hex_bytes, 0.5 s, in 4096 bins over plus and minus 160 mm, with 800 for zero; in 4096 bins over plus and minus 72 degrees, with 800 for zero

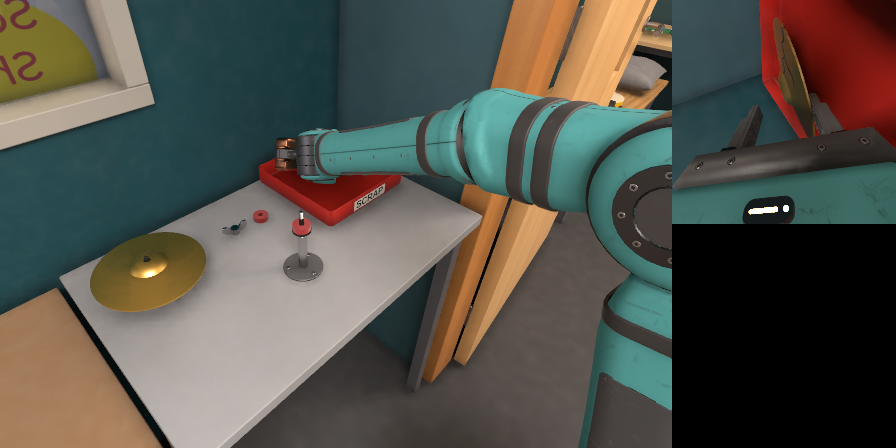R -6 492 835, 7 52 85, -4 86 -52, 64. Camera 587, 1 64 77, 100 -2 0

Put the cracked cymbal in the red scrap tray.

7F9A0089763F8028016A6
